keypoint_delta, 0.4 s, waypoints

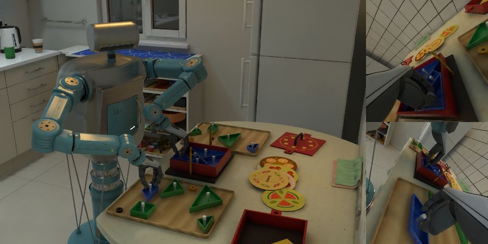R -133 806 1461, 0 100 -1, 80 1 59, 20, tips 15 29 124, 24 65 125, 7 65 125. L -18 770 1684, 5 100 4, -99 6 -10, 4, tips 15 -36 124, 24 -55 125, 6 -56 126. Base. Camera 1614, 0 35 94, 100 1 0

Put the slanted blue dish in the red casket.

R500500500504501503496501497t501504500i500495500m500495500 L500502500504500500496501500t501491497i499504498m500505498 B500500500
